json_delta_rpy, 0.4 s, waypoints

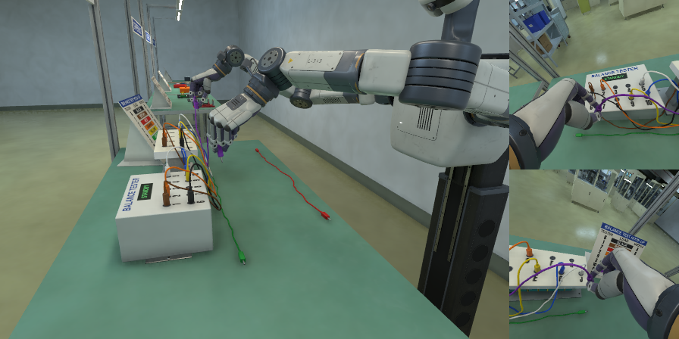R 696 -496 264, 23 15 -96, 89 -42 15, 1, tips 15 36 124, 16 59 125, 7 45 64, -10 42 57, -22 41 52. L 684 22 223, 14 -29 -95, -94 -34 -3, 0, tips 15 -36 124, 17 -58 126, 7 -45 63, -10 -43 56, -22 -41 51. Camera 781 760 421, -22 -92 -33, -97 24 0

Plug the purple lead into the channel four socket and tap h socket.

{"right": {"position": {"x": 87.9, "y": 13.2, "z": 28.5}, "rotation": {"roll": 23.9, "pitch": -3.8, "yaw": -11.0}, "grip": 0.00, "thumb": {"thumb_x": 1.6, "thumb_y": 12.1, "thumb_z": -4.0}, "index": {"index_x": 2.1, "index_y": -12.2, "index_z": -4.9}, "middle": {"middle_x": 0.0, "middle_y": 0.0, "middle_z": -1.0}, "ring": {"ring_x": 0.0, "ring_y": 1.0, "ring_z": -1.0}, "little": {"little_x": 0.0, "little_y": 0.0, "little_z": -1.0}}, "left": {"position": {"x": 95.7, "y": -64.5, "z": 23.3}, "rotation": {"roll": -23.8, "pitch": -5.4, "yaw": 5.6}, "thumb": {"thumb_x": 1.9, "thumb_y": -15.2, "thumb_z": -5.0}, "index": {"index_x": 1.6, "index_y": 15.3, "index_z": -5.5}, "middle": {"middle_x": -0.1, "middle_y": 0.0, "middle_z": 0.5}, "ring": {"ring_x": -0.2, "ring_y": 0.6, "ring_z": 0.3}, "little": {"little_x": 0.3, "little_y": 0.0, "little_z": -0.1}}}
